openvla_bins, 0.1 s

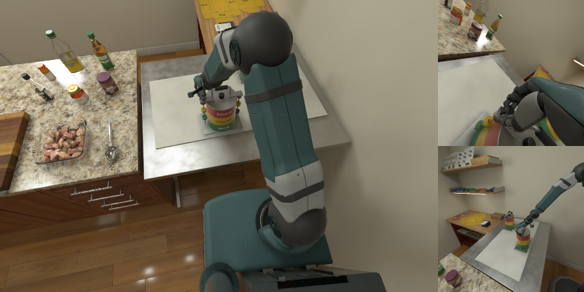R -76 -223 904, 0 47 88, -38 -82 43, 17, tips 15 30 124, 24 60 125, 6 63 125. Base. Head -4 62. Camera 934, 0 -47 -88

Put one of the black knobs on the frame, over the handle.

128 128 128 128 128 128 4 128 128 128 128 128 128 128 128 128 128 128 128 128 128
